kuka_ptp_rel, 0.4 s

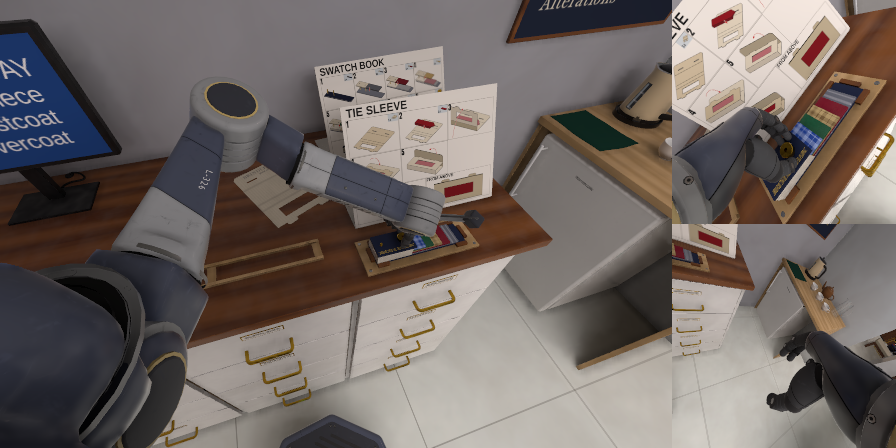R joints 13 104 77 122 -78 -114 -120, 251 -452 239, 0 0 -100, 99 -17 0, 63, tips 15 8 124, 24 85 125, 6 86 125, -10 40 66, -21 39 60. L joints 10 94 -115 85 56 -69 103, 550 27 60, 0 -1 -100, -97 -25 1, 28, tips 15 -26 124, 24 -69 126, 7 -68 126, -10 -40 66, -22 -39 59. Torso joints 756. Base. Head 21 50. Camera 106 27 603, 60 23 -77, 36 -93 0

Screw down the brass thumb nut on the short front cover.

R: PTP_REL {A1 0.00, A2 0.00, A3 -0.01, A4 0.08, A5 -0.02, A6 -0.02, A7 -0.08}
R: GRIP(62.4)
L: PTP_REL {A1 -15.07, A2 -5.87, A3 6.05, A4 -25.16, A5 12.46, A6 -26.03, A7 26.40}
